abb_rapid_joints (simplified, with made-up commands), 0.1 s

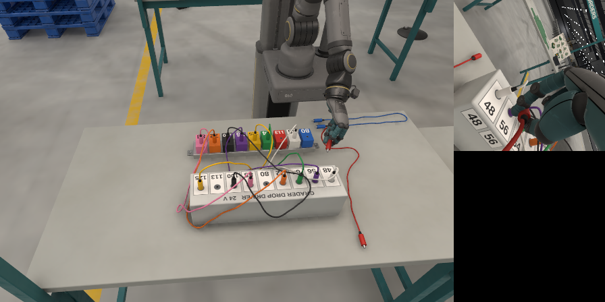R joints -4 11 0 127 62 -19 -69, 520 -18 171, 22 -30 -93, 97 1 23, 0, tips 3 39 100, 23 42 104, 5 38 53. Torso joints 583. Base. Camera 1086 -338 748, -69 4 -72, 7 100 -1
MoveAbsJ [-4.5,11.0,0.0,127.3,62.4,-19.4,-69.4], v10, fine, tool0;
g_MoveTo 0.0;
Set_thumb [3.2,38.9,100.0];
Set_index [23.0,41.7,104.0];
Set_middle [5.5,38.0,52.6];
Set_torso [582.7];
Set_base [0.0,0.0,0.0];

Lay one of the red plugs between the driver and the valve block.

MoveAbsJ [-12.9,22.4,3.6,129.2,66.2,-45.3,-60.8], v500, fine, tool0;
Set_thumb [13.5,39.7,101.0];
Set_index [15.4,37.2,102.0];
Set_middle [5.5,37.5,53.3];
Set_base [0.0,0.1,0.0];
